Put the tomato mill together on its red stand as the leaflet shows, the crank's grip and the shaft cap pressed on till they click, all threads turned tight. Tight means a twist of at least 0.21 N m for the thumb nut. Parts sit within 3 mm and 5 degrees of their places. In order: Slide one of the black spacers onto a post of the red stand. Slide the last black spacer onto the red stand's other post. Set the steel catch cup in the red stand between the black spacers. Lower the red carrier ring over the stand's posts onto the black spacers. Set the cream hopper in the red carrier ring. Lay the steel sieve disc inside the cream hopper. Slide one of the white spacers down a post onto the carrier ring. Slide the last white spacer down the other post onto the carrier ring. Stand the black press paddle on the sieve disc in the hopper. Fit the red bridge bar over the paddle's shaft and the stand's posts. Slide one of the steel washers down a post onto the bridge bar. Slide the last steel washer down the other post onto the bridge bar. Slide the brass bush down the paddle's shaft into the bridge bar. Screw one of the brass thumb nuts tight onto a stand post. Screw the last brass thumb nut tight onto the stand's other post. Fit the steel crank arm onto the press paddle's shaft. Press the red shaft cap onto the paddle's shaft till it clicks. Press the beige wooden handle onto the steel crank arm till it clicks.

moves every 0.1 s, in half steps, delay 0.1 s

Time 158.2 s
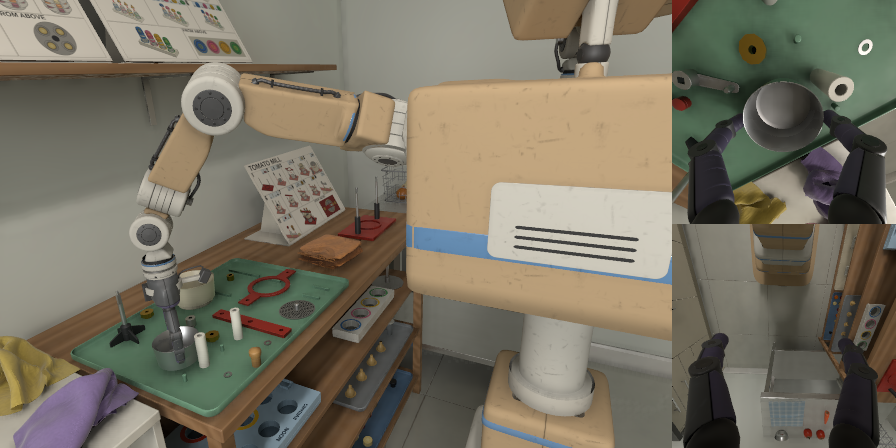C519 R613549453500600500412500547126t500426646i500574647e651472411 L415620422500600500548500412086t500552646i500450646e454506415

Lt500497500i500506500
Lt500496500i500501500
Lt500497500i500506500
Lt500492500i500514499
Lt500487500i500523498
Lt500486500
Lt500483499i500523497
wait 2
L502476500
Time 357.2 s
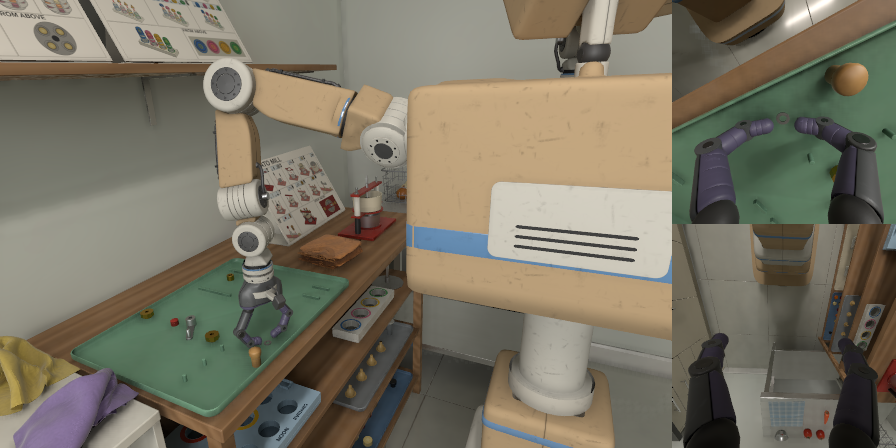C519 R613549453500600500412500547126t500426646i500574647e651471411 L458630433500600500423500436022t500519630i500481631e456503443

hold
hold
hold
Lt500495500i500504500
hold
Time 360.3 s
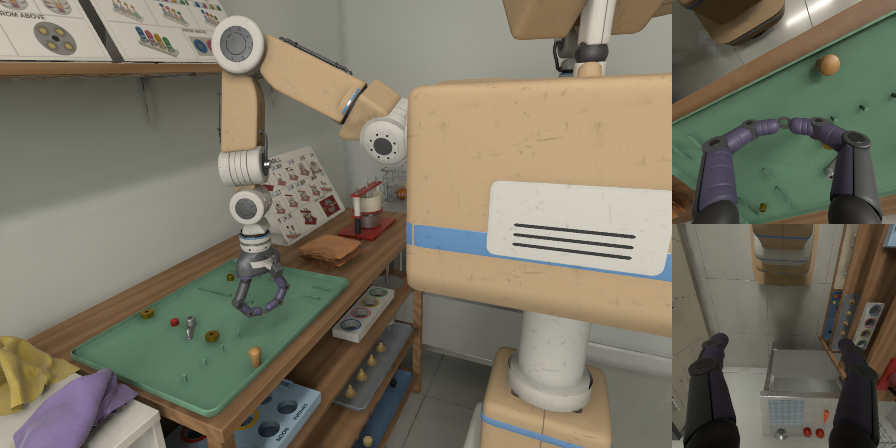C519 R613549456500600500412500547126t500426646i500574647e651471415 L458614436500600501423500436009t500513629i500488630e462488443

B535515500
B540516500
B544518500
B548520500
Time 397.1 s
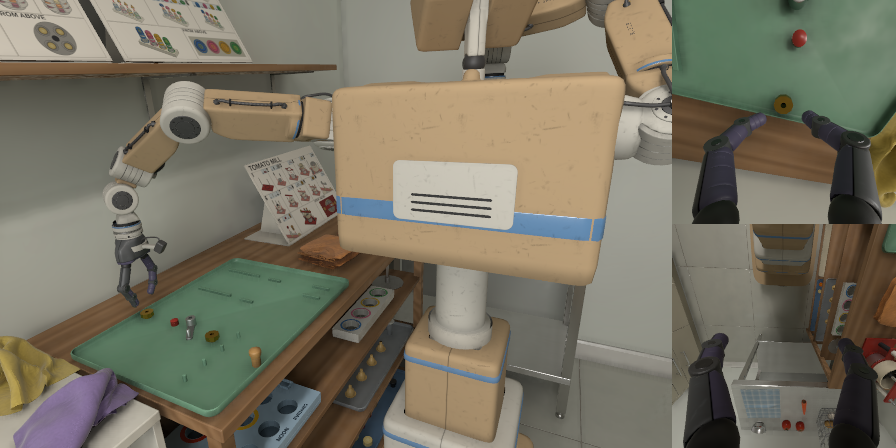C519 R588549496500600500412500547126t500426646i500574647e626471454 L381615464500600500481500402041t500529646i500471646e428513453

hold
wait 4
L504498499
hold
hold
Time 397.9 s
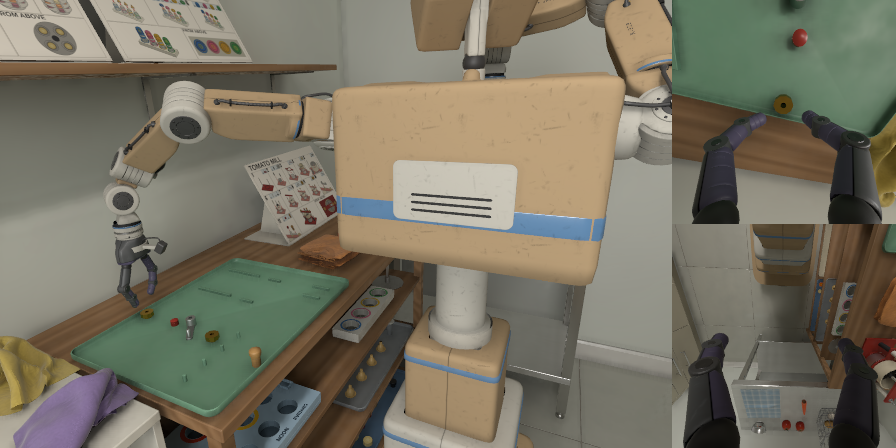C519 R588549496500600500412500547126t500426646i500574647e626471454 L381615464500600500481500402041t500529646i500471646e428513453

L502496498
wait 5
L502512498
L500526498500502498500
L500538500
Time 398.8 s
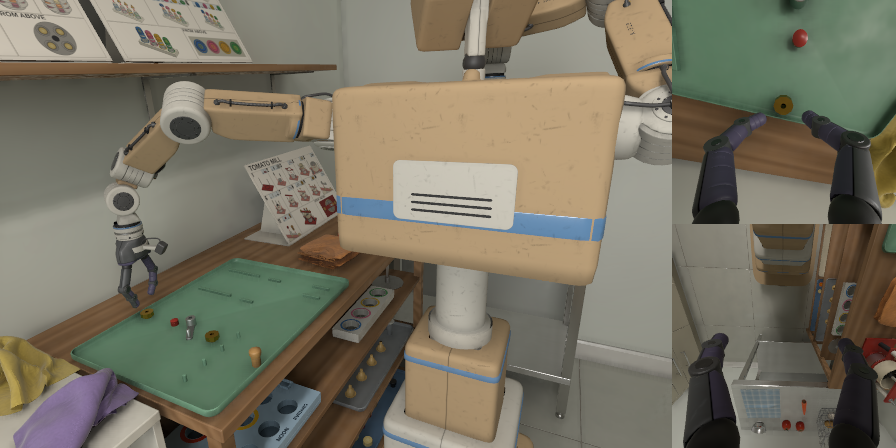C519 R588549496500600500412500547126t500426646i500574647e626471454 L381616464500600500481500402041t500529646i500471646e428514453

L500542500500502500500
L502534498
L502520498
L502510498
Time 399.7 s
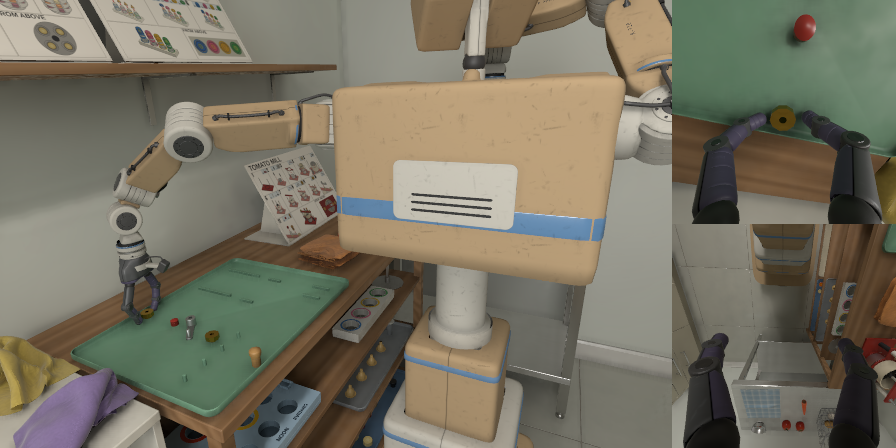C519 R588549496500600500412500547126t500426646i500574647e626471454 L381627464500600500480500402040t500528646i500472646e427523456

Lt500495500i500504500
Lt500495500i500504500
Lt500495500i500504500
Lt500495500i500504500
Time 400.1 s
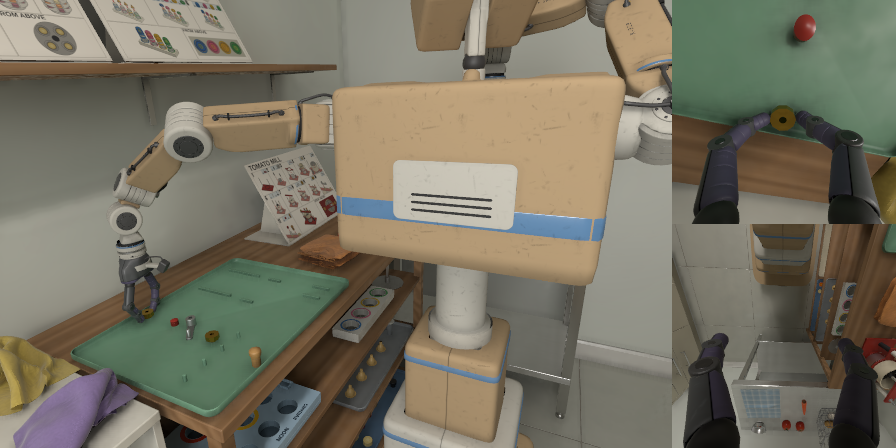C519 R588549496500600500412500547126t500426646i500574647e626471454 L381627464500600500480500402028t500521646i500477646e427523456

Lt500498499
Lt500492497i500513496
Lt500486494i500521492
Lt500485494i500523491
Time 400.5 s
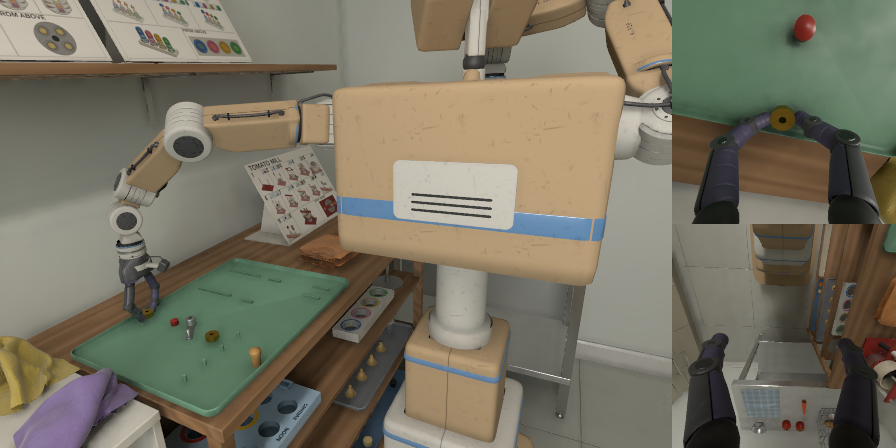C519 R588549496500600500412500547126t500426646i500574647e626471454 L381627464500600500480500402024t500519646i500479646e427523456

Lt500484494i500523491
hold
Li500523491
hold
L504494499
L504484499
L502470498
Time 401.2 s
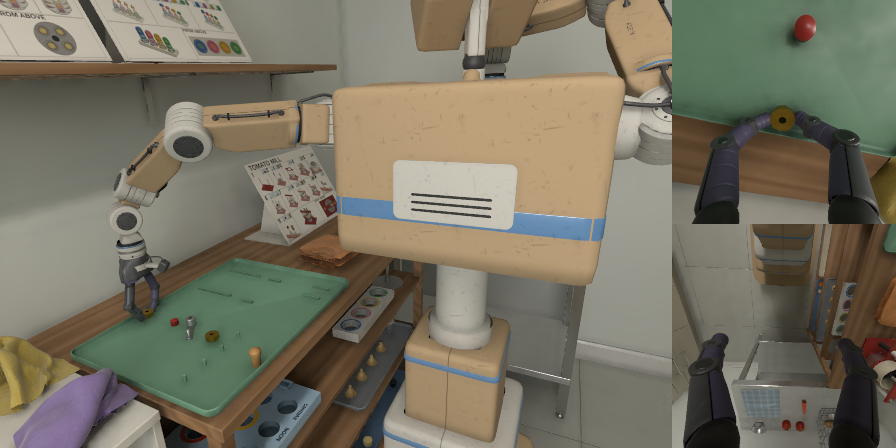C519 R588549496500600500412500547126t500426646i500574647e626471454 L381626464500600500480500402023t500518645i500479646e427522455

L502454498
L502444498
L502450498
L502464500
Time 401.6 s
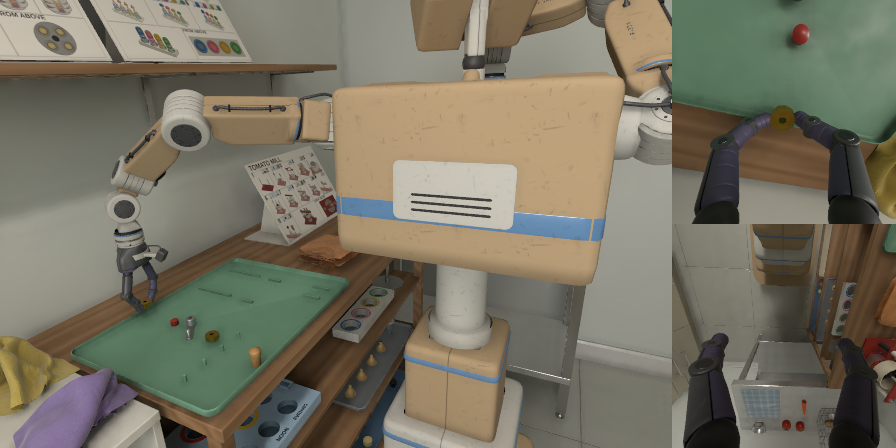C519 R588549496500600500412500547126t500426646i500574647e626471454 L381618464500600500480500402023t500518645i500479646e428516454

L502480500
hold
hold
hold
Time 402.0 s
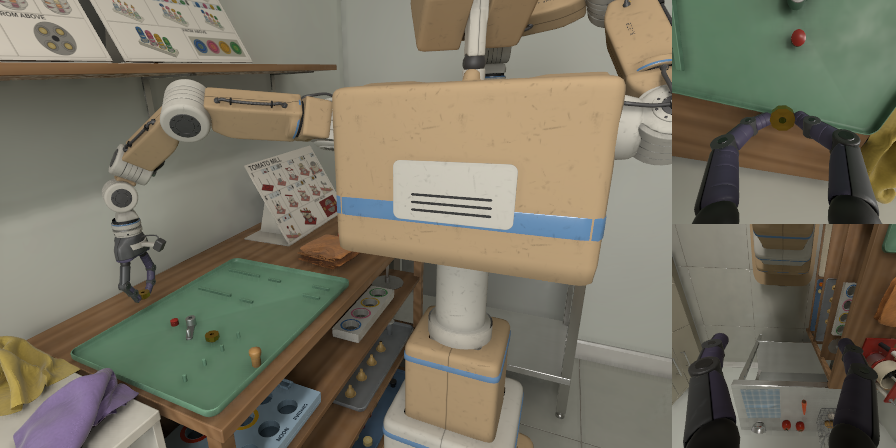C519 R588549496500600500412500547126t500426646i500574647e626471454 L381614464500600500480500402023t500518645i500479646e428512454

B502500500
B508499500
B517497500
B526496500
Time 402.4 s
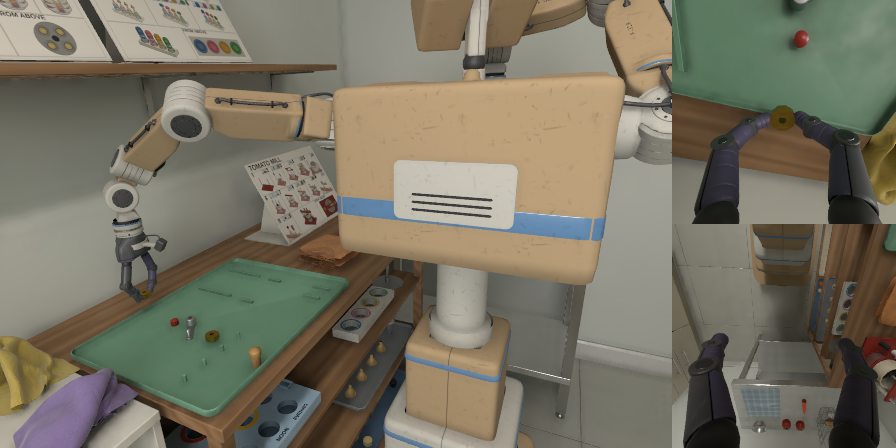C519 R589549497500600500412500547126t500426646i500574647e627471456 L382614466500600500480500402023t500518645i500479646e429512455

B535495500
B542494500
B546493500
B550492500
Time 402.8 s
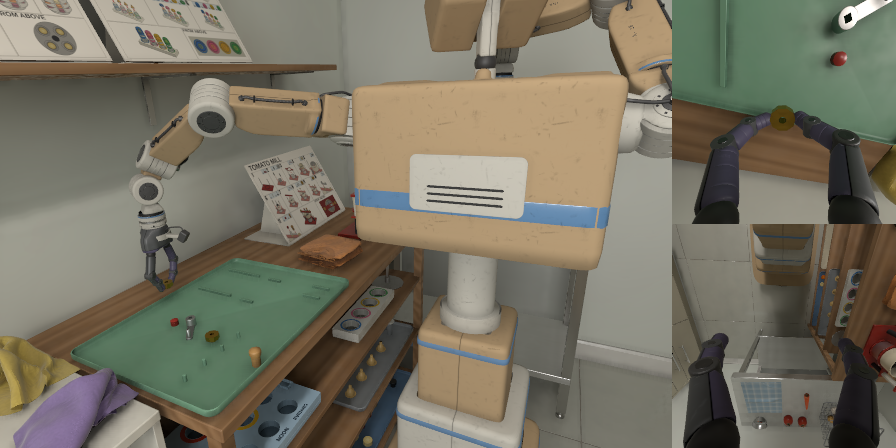C519 R598549511500600500412500547126t500426646i500574647e636471467 L391614479500600500480500402023t500518645i500479646e437512466

B552492500
B551492500
B550492500
B547493500
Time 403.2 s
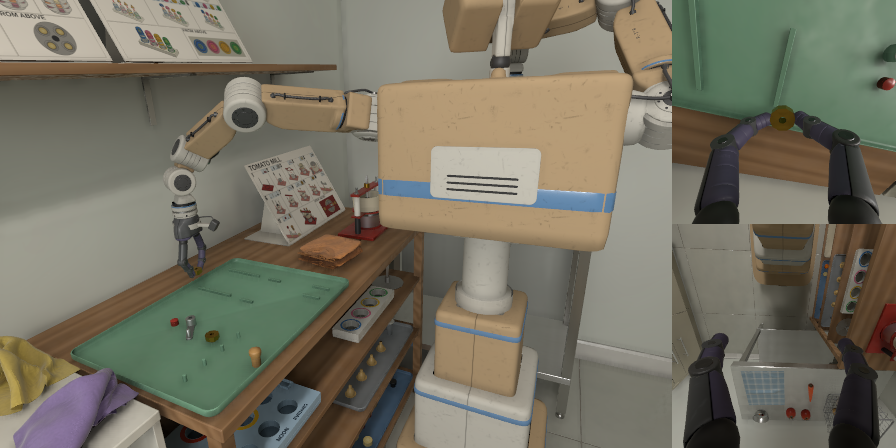C519 R611549528500600500412500547126t500426646i500574647e648471484 L404614496500600500480500402023t500518645i500479646e450512483

B540494500
B533495500
B524496500
B516498500
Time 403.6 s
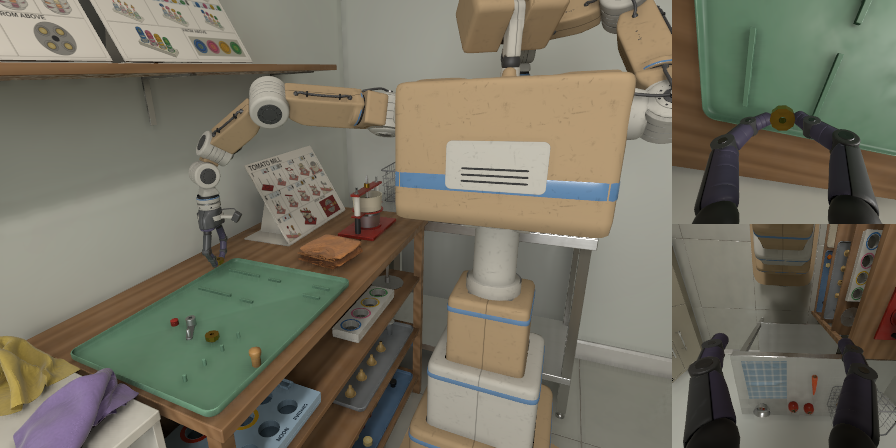C519 R621549541500600500412500547126t500426646i500574647e659471498 L414614509500600500480500402023t500518645i500479646e461512497

hold
hold
hold
hold
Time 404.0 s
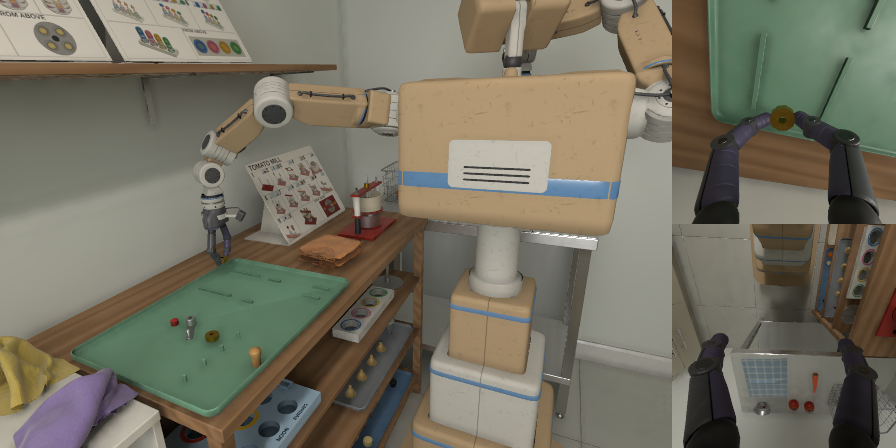C519 R622549543500600500412500547126t500426646i500574647e661471501 L415614511500600500480500402023t500518645i500479646e463513501

hold
hold
hold
hold
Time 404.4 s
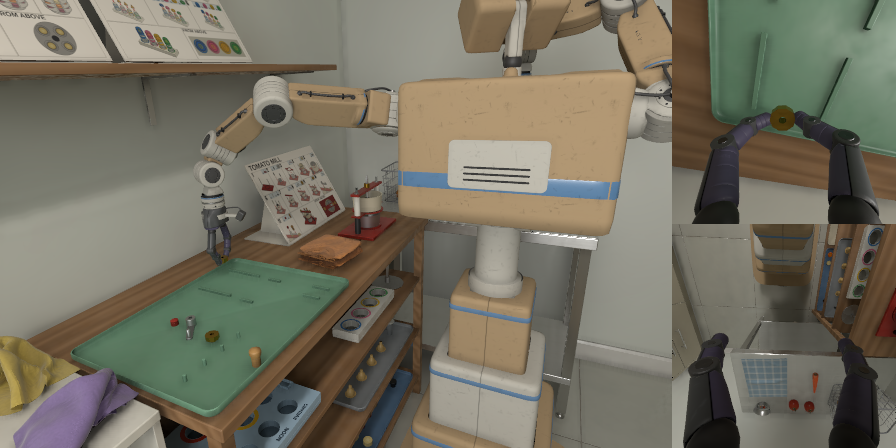C519 R623549543500600500412500547126t500426646i500574647e661471501 L416614511500600500480500402023t500518645i500479646e463512500

L502494500
L504490501
L507482509
L513472518
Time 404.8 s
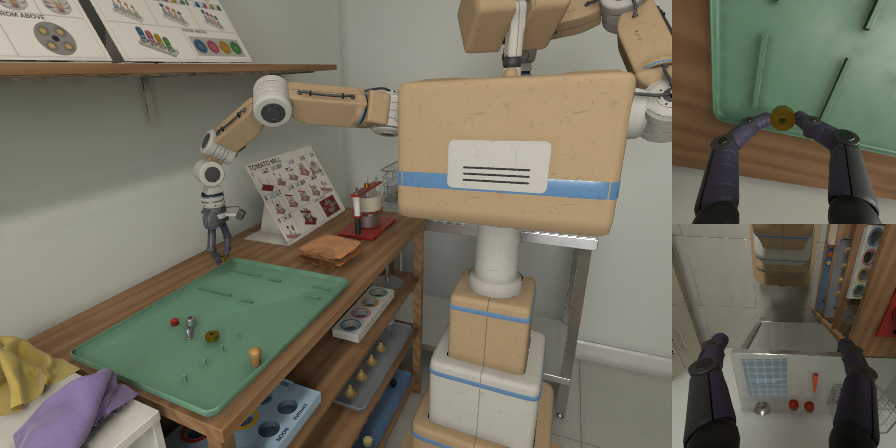C519 R622549543500600500412500547126t500426646i500574647e661471501 L416613512500600500480500402023t500518645i500479646e463512500

L521464529
L529458542
L537452557
L547446568500498500500
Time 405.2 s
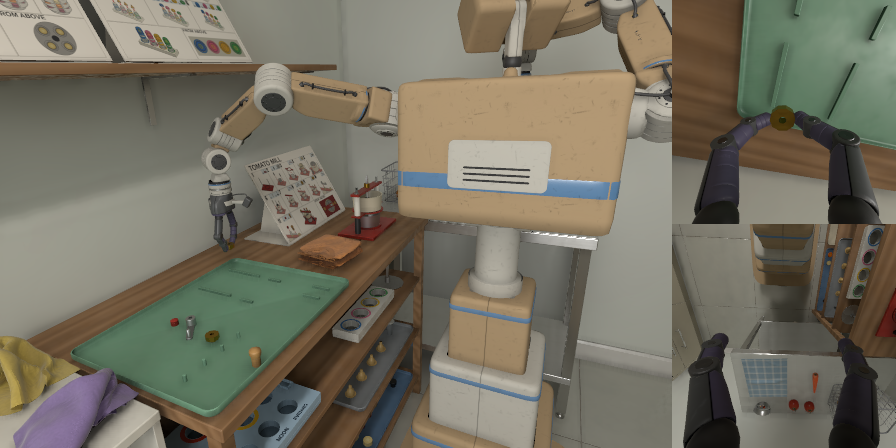C519 R622549543500600500412500547126t500426646i500574647e661471501 L420605519500600500480500402023t500518645i500479646e465505500

L552446573
L558446578502498498500
L560450578502496498500
L562452577
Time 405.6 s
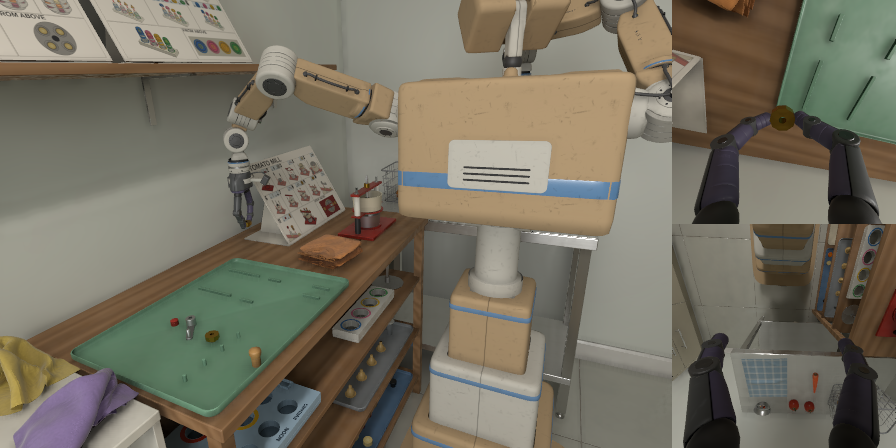C519 R623549543500600500412500547126t500426646i500574647e661471501 L431595535500600500481500402023t500518645i500479646e467496502

L564454577500496498500
L567454579502496498500
L568458577
L570460574502498500500
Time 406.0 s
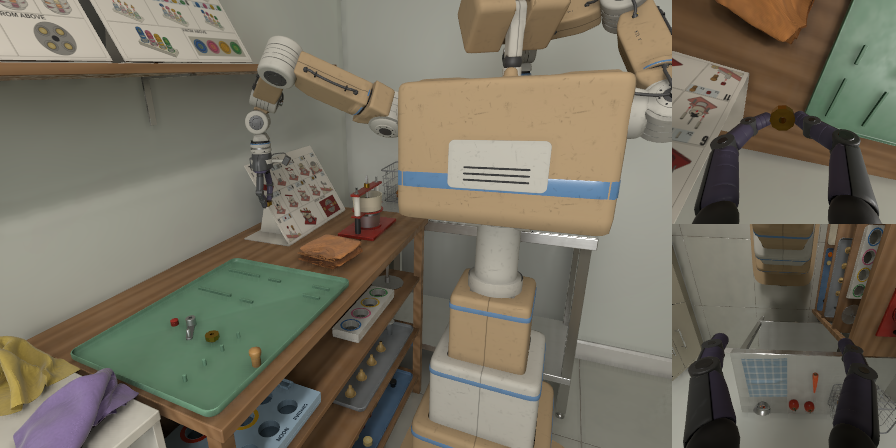C519 R623549543500600500412500547126t500426646i500574647e661471501 L445585552500600500484500401023t500518645i500479646e469491507

L572462574500496500500
L574464576500496498500
L574468574502496498500
L576470571
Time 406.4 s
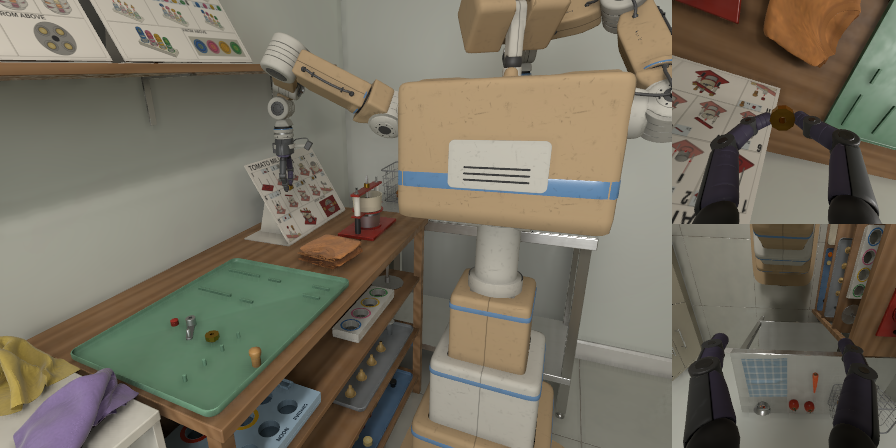C519 R623549543500600500412500547126t500426646i500574647e661471501 L460578568500600500487499401023t500518645i500479646e470488517

L578472571502498498500e514486567
L582474570500496498500e521484572
L584476570502496500500e528484575
L583480568502496500500e531486572
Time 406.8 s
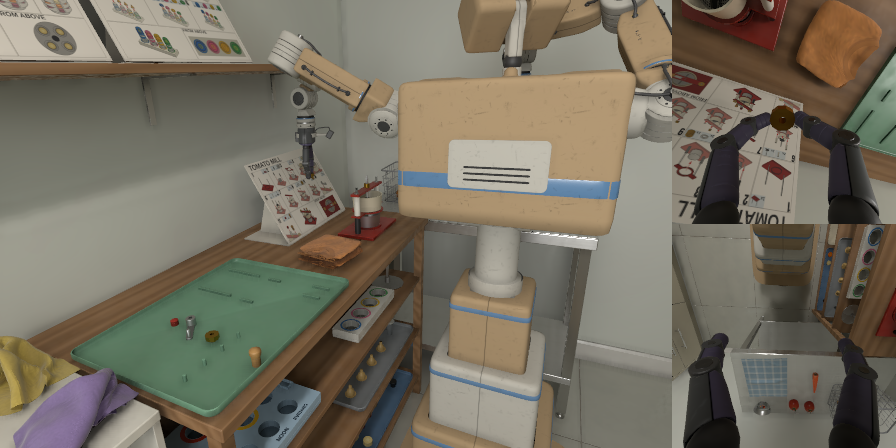C519 R623549543500600500412500547126t500426646i500574647e661471501 L477573584500600499489499401023t500518645i500479646e473486530

L583482566e534490576
L585486566502498498500e538496577
L587490566502498498500e546496576
L589494563502496498500
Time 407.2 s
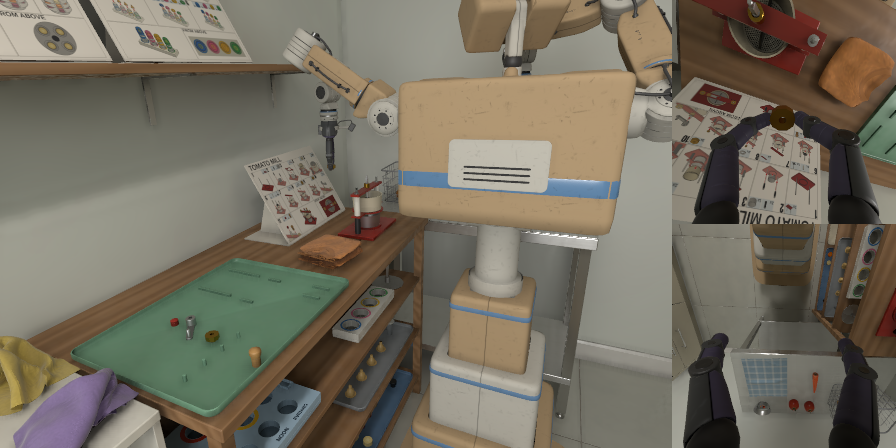C519 R623549543500600500412500547126t500426646i500574647e661471501 L495570598500600499491499400023t500518645i500479646e480483546

L591496563
L592502561504498499500
L589510555
L585516550
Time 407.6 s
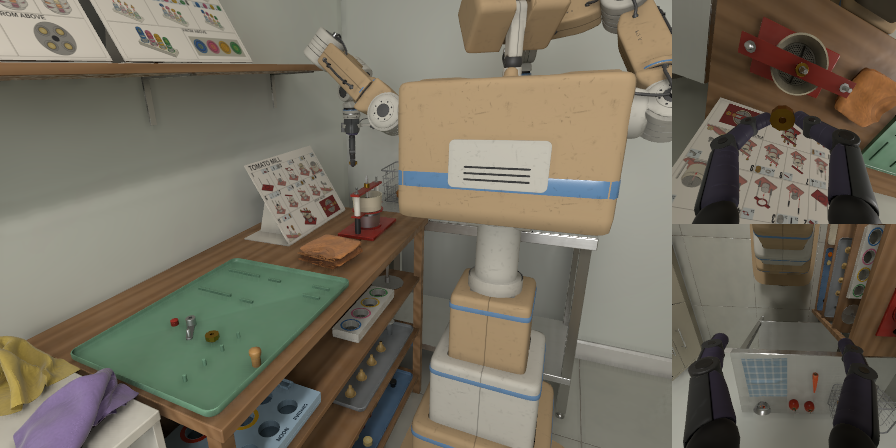C519 R623549543500600500412500547126t500426646i500574647e661471501 L514571612499600499494499400023t500518645i500479646e493482561

L573524541502498498500
L557528532e541528544
L535528519e519532533
L518524509e507526521
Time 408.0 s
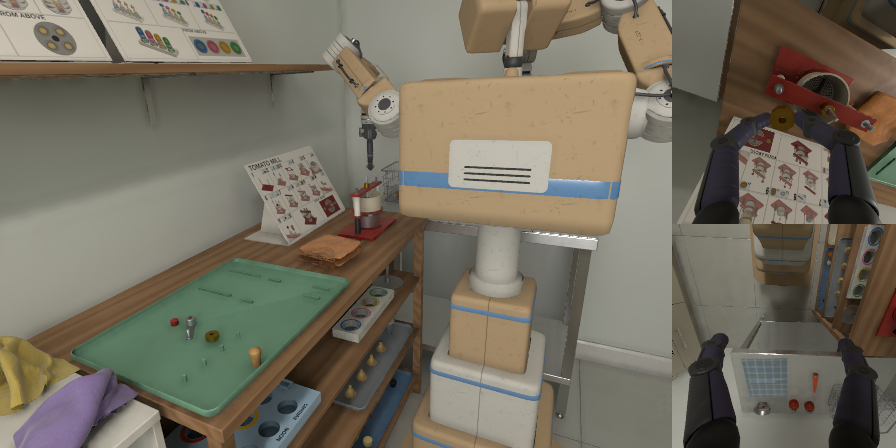C519 R623549543500600500412500547126t500426646i500574647e661471501 L528578620500600499495499400023t500518645i500479646e505485572

L508514501
L504506497
hold
hold
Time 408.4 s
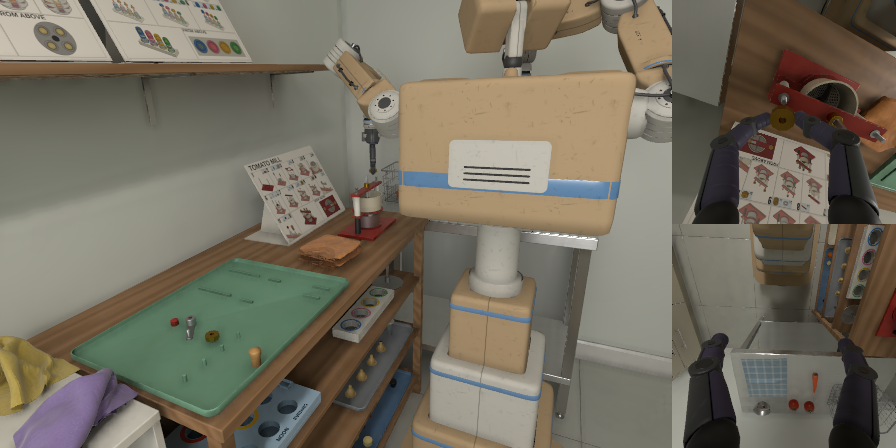C519 R622549543500600500412500547126t500426646i500574647e661471501 L530581621500600500495500400023t500518645i500479646e506488574

hold
hold
hold
L499496496
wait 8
L501496496
L505496495
L509498495
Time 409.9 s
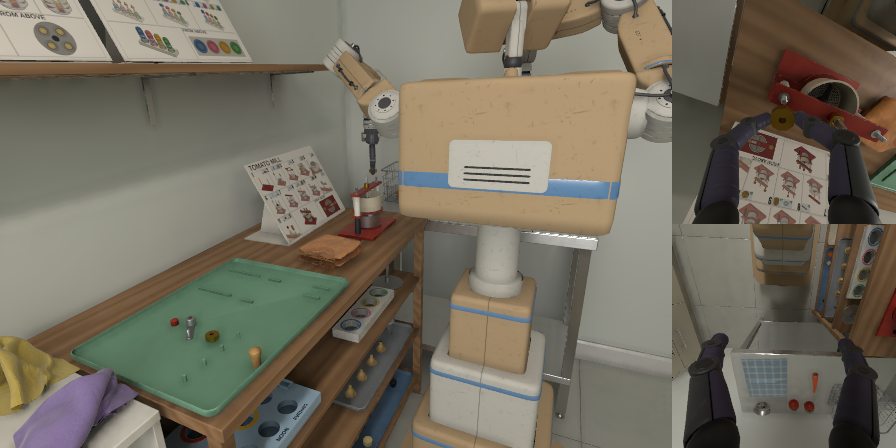C519 R623549543500600500412500547126t500426646i500574647e661471501 L529581621500600500495500400023t500518645i500479646e506488574

L511500492502500498500
L511502492
L509504495501500496500
L505508495500500498500
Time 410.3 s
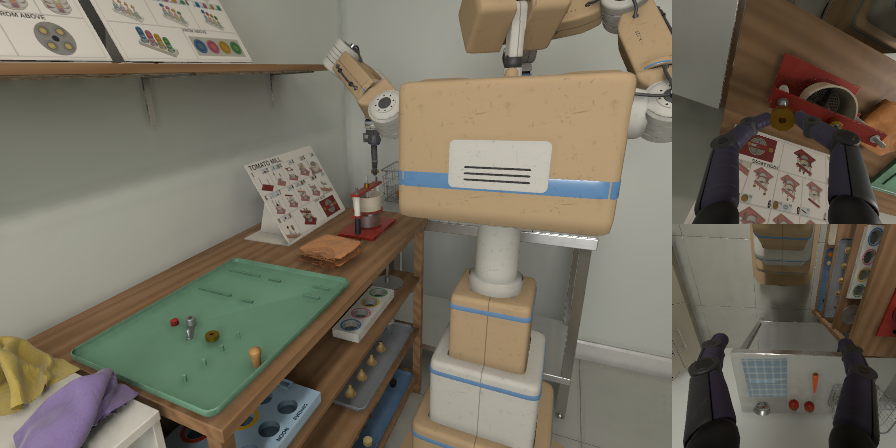C519 R623549543500600500412500547126t500426646i500574647e661471501 L531582620501600501495501400023t500518645i500479646e505489574

L503510495
L501510496
L501506496
L499502496
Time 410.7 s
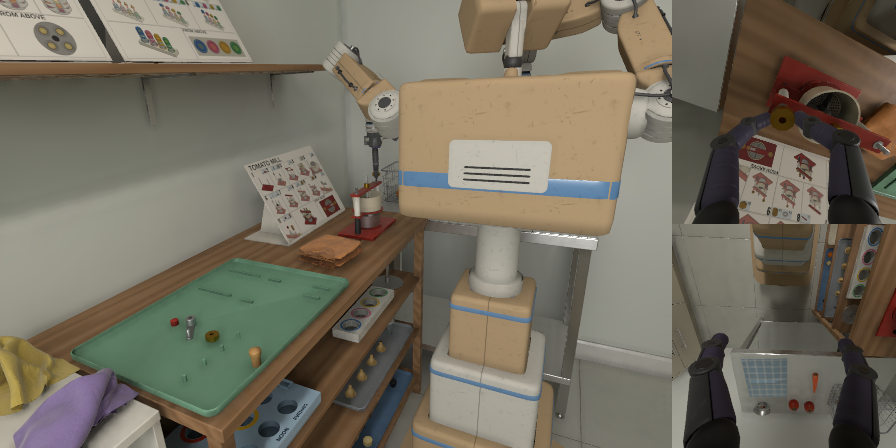C519 R623549543500600500412500547126t500426646i500574647e661471501 L532584620502600500495501400023t500518645i500479646e505490575

L501500496
hold
Li500524490
L500496498
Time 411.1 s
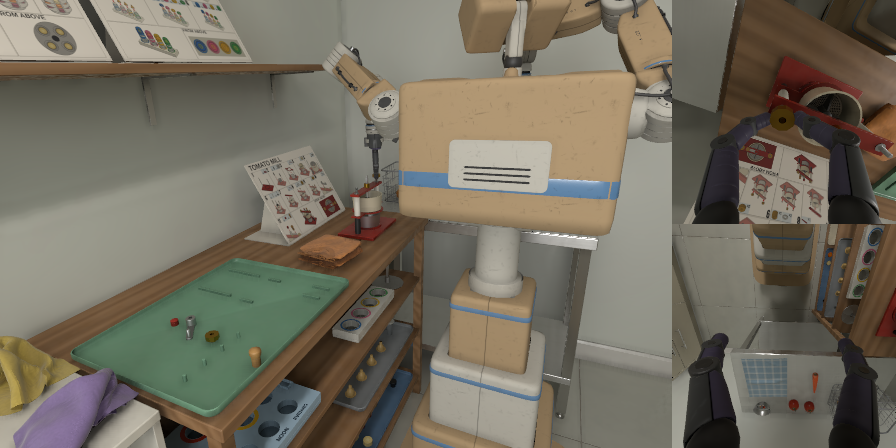C519 R622549543500600500412500547126t500426646i500574647e661471501 L532585620502600500495501400023t500518645i500479646e505491575

hold
hold
L501502496
L501506496
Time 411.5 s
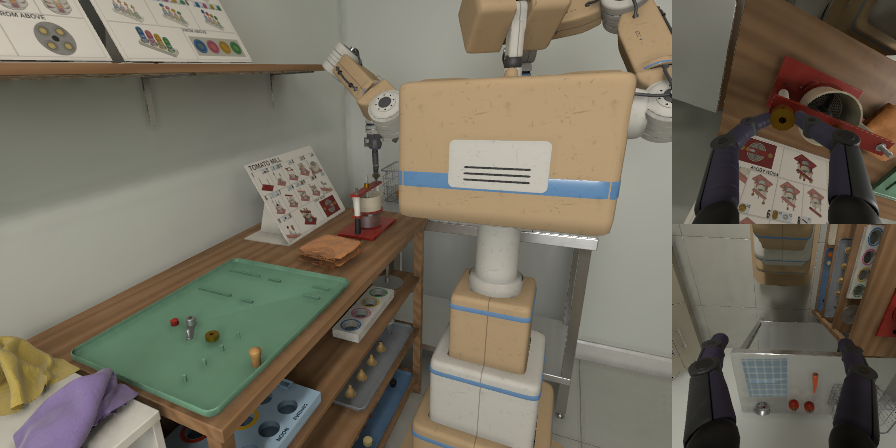C519 R623549543500600500412500547126t500426646i500574647e661471501 L532585620502600500495501400023t500518645i500479646e505491575

L501508496
L501508496
hold
hold
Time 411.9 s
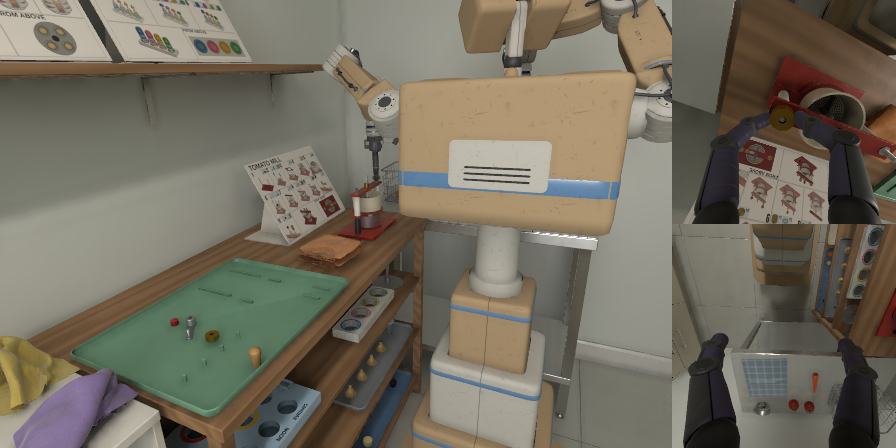C519 R623549543500600500412500547126t500426646i500574647e661471501 L532588620502600500495501400023t500518645i500479646e505492576

hold
L499498496500548500500
L499498496500594500500
L500498498500614500500
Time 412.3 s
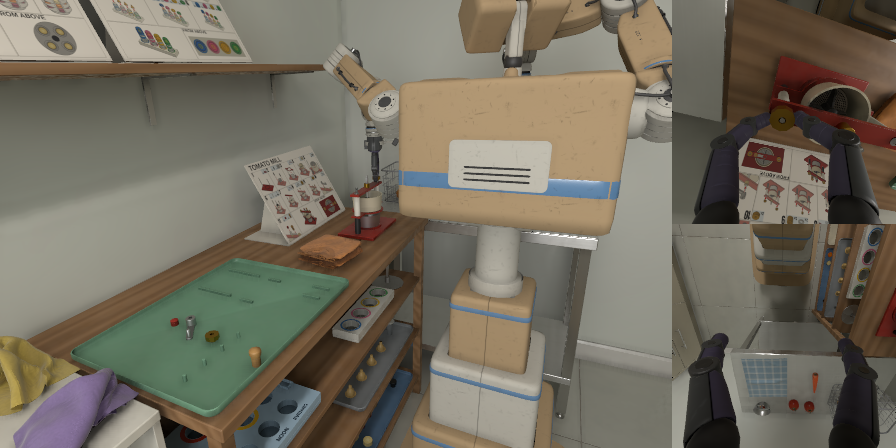C519 R622549543500600500412500547126t500426646i500574647e661471501 L532588620502600500473501404023t500518645i500479646e506491576

L500498498500618500500
L499496496500618500500e519494505
L501496496500616500500e513502506
L501498496500616500500e511504508
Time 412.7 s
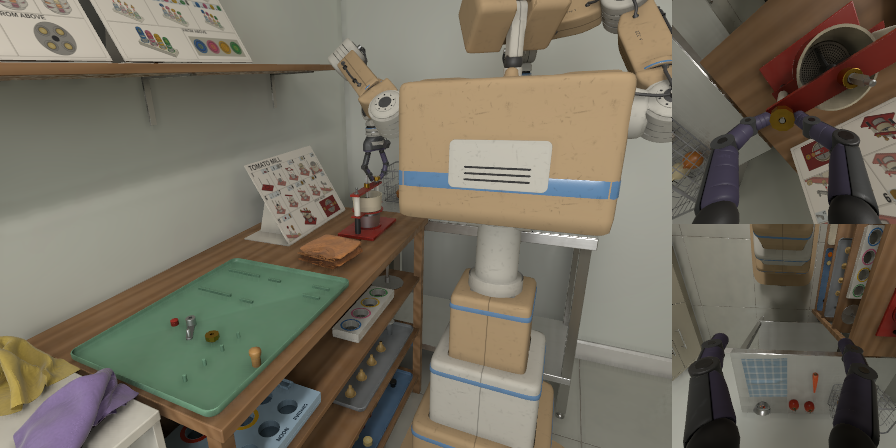C519 R623549543500600500412500547126t500426646i500574647e661471501 L532588620502600498410501456023t500518645i500479646e509488576

L501498496500618500500e511504508
L501496496500618500500e509506509
L501496494500616502500e509506507
L501498494500618502500e507506505
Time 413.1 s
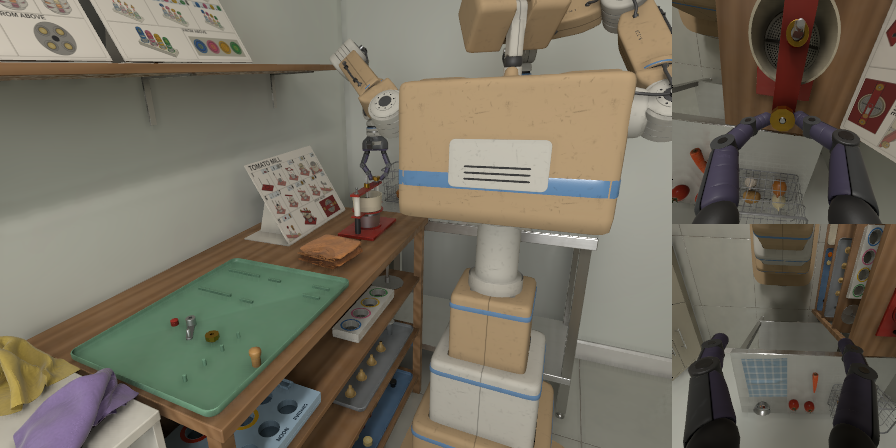C519 R623549543500600500412500547126t500426646i500574647e661471501 L532588621500600498408501540023t500518646i500479646e511489577

L501498494500616500500e505506505
L501496494500618500500e505504503
L499496494500616500500e507502503
L499496492500618502500e503504504
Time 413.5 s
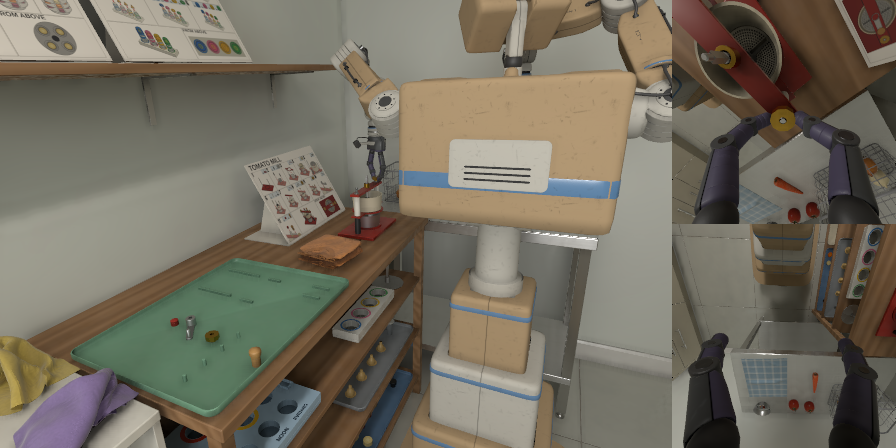C519 R623549543500600500412500547126t500426646i500574647e661471501 L533588621499600499469501595023t500519646i500480646e511489577

L499496492500618502500e503502504
L499498494500616500500e500502502
L499496494498616500500e500504502
L499496494500618500500
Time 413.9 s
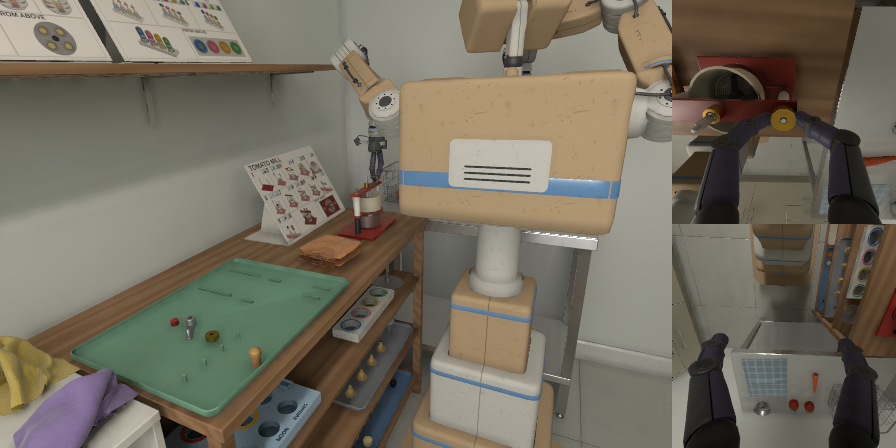C519 R623549543500600500412500547126t500426646i500574647e661471501 L533588620498600501552500585023t500519646i500480646e511488576

L497498494500616500500e498502500
L497496494500616502500e496504501
L497496494500618502500
L497496494500618500500e500500500
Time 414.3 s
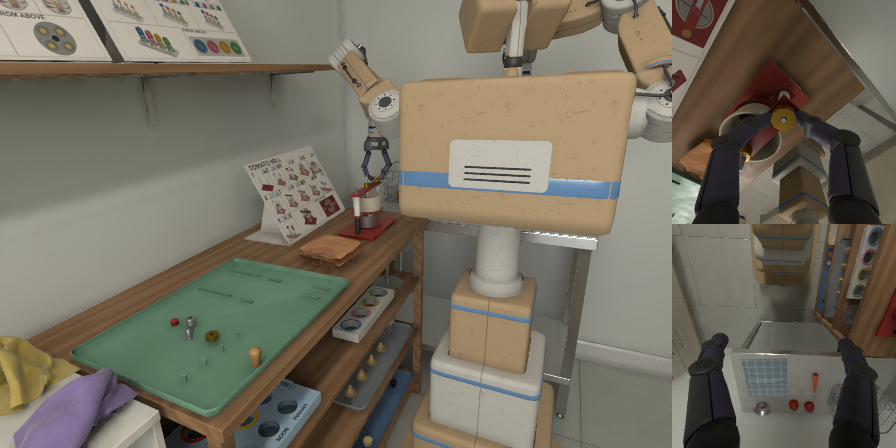C519 R623549543500600500412500547126t500426646i500574647e661471501 L533588620499600502598501518023t500519646i500480646e509488576

L497496496500616500500
L497496496500618500500
L497496496500608502500
L499496496500568500500
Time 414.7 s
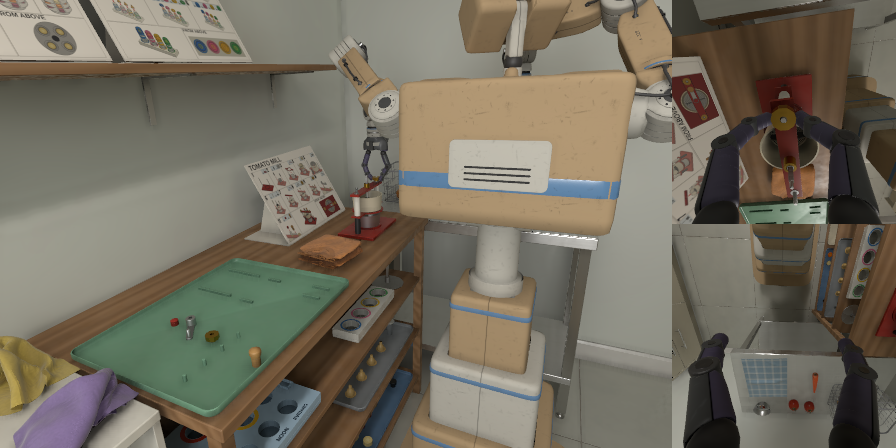C519 R622549543500600500412500547126t500426646i500574647e661471501 L532588620501600502579500438023t500519646i500480646e510486575

L499496496500528500500
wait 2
Lt500488496i500517494
Lt500496499i500506499
Lt500501500i500499500
Lt500503500i500497500
Lt500505500i500496500
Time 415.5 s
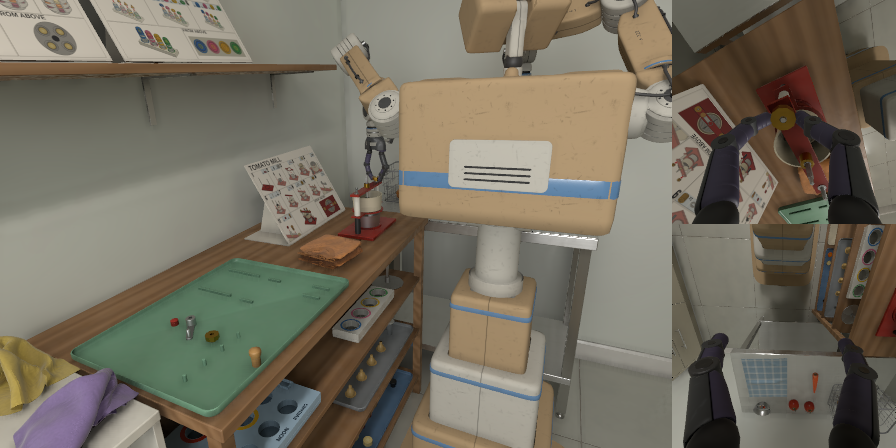C519 R623549543500600500412500547126t500426646i500574647e661471501 L532588620501600502564500423025t500520646i500479647e511485574

Lt500507500i500495500
Lt500505500i500497500
Lt500502500
L502496498500492500500
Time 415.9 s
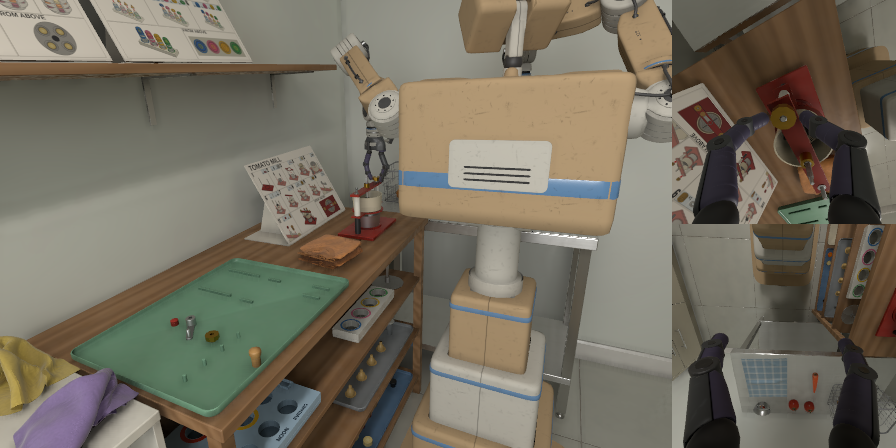C519 R622549543500600500412500547126t500426646i500574647e661471501 L532588620501600502564500423037t500527646i500474646e511485574

L501496496500452500500e491514505
L501496496500408500500
L500498498500384500500
L500498498500380502500
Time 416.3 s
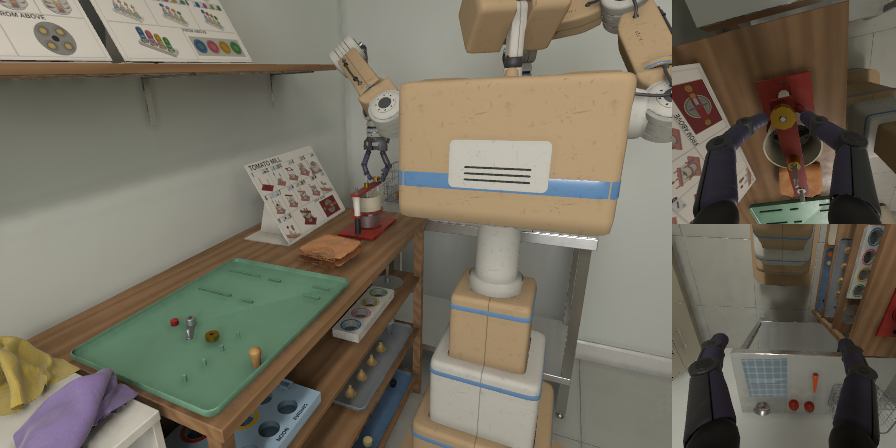C519 R623549543500600500412500547126t500426646i500574647e661471501 L532588620501600502585500448037t500527646i500474646e509487575

L501496496500382502500
L501496496500380500500
L501496496500382500500
L500498498500378500500
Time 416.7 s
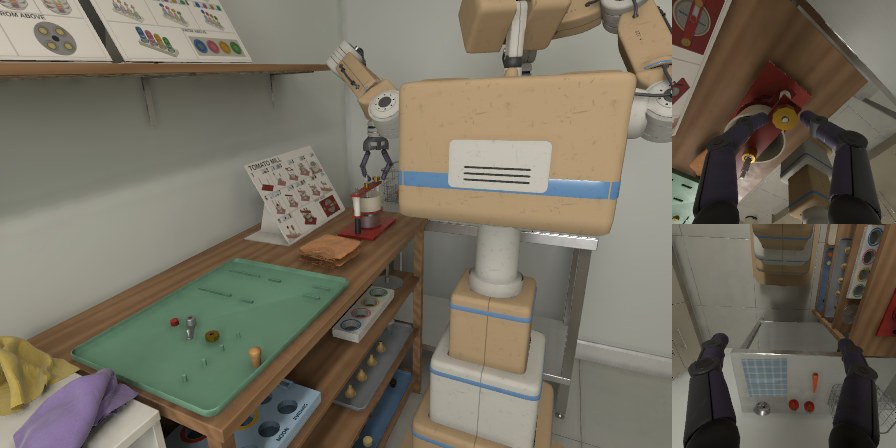C519 R623549543500600500412500547126t500426646i500574647e661471501 L532588620499600501595500531037t500527646i500474646e508490576

L502496498500378500500e494524511
L501498496500382500500
L500496498500382500500
L500496498500382500500
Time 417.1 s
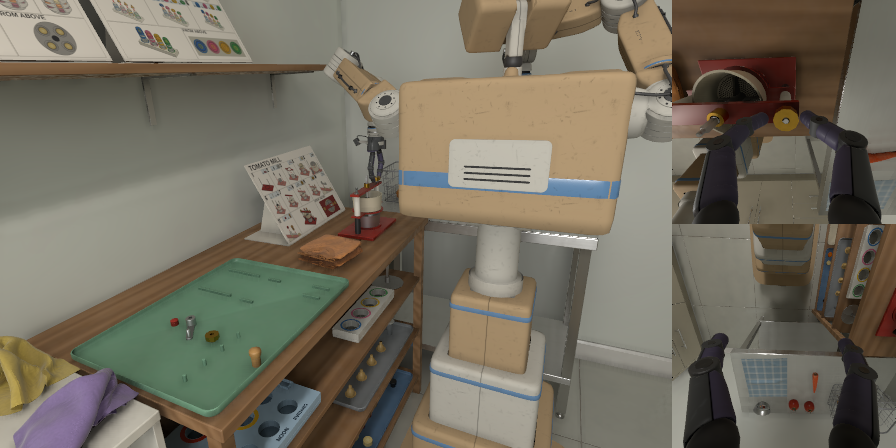C519 R622549543500600500412500547126t500426646i500574647e661471501 L532588620499600500536501593037t500527646i500474646e506494577

L501496496500382500500
L501496496502380500500
L502496498502380500500
L499498496500382500500e505502503
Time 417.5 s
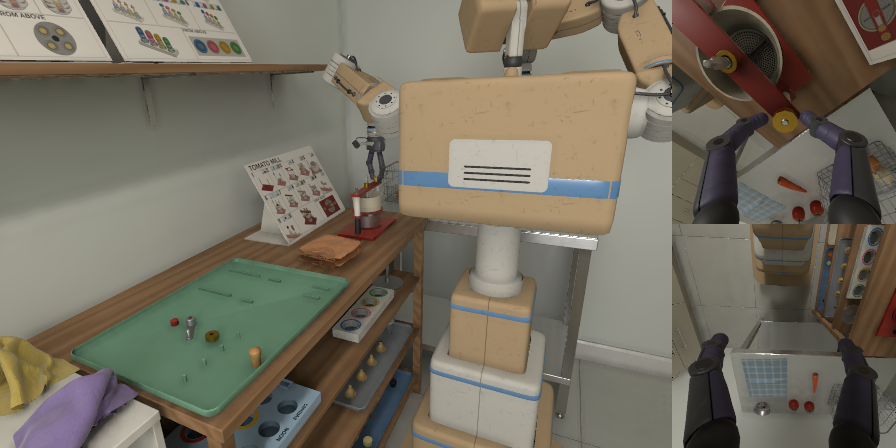C519 R623549543500600500412500547126t500426646i500574647e661471501 L532588620500600499452500588037t500527646i500474646e504497578

L499498496500380500500
L501496496500382500500
L501496496500380500500e502502502
L502496498502382500500
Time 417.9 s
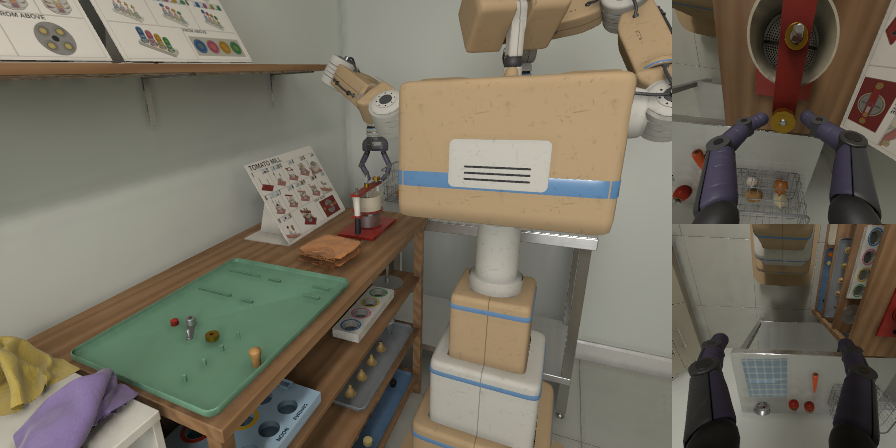C519 R623549543500600500412500547126t500426646i500574647e661471501 L532588620500600499402501520037t500527646i500474646e503498578

L502496498502380502500e506496501
L499498496500380500500
L502496498500380500500e506498501
L499496496500380500500
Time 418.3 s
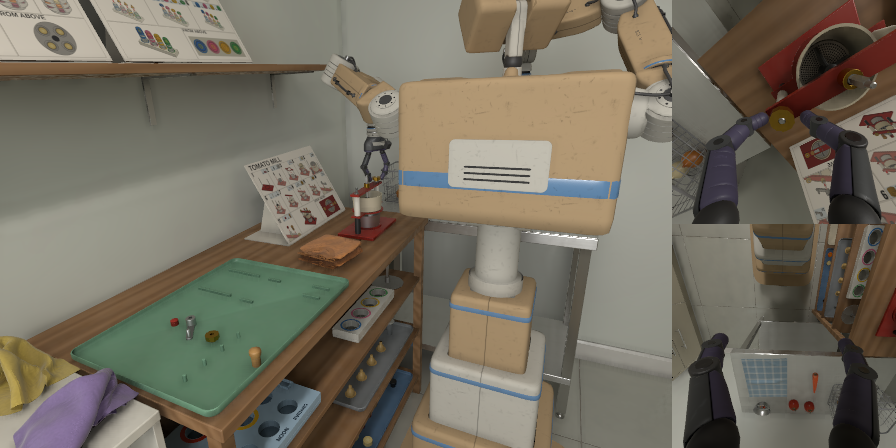C519 R623549543500600500412500547126t500426646i500574647e661471501 L532588620500600500421500439037t500527646i500474646e503498578

L501496496502382502500e507500503
L501498496502390502500
L502496498500430500500
L500496498500472500500
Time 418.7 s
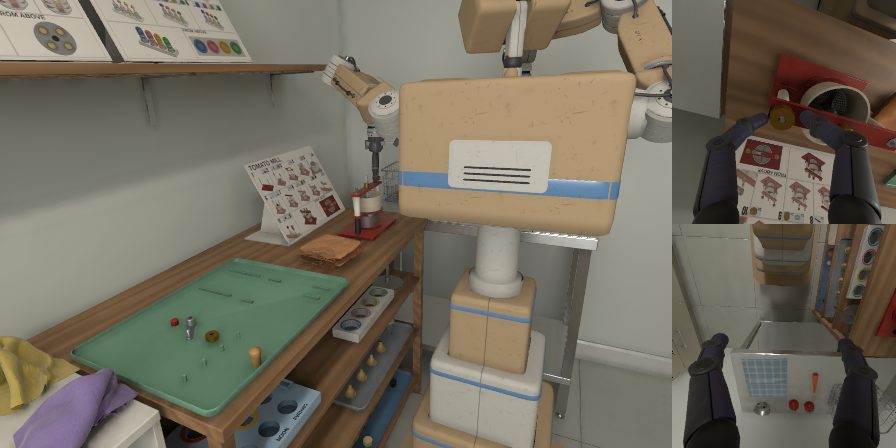C519 R623549543500600500412500547126t500426646i500574647e661471501 L532588620499600500494500400037t500527646i500474646e503498578

hold
hold
L501496496t500495500i500505500
hold
